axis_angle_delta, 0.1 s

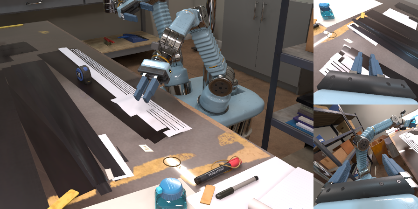R 320 -60 213, -25 97 -7, 93 22 -31, 94. L 642 470 87, 74 36 -57, 43 -90 -2, 23. Camera 1118 1307 528, -48 -76 -44, -84 54 -2

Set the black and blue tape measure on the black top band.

right position: 0.0 0.0 0.0; rotation: -0.14 -0.64 0.76 0.1
left position: 0.5 5.4 -1.6; rotation: 0.05 -0.40 0.92 4.4; gripper: 1.7
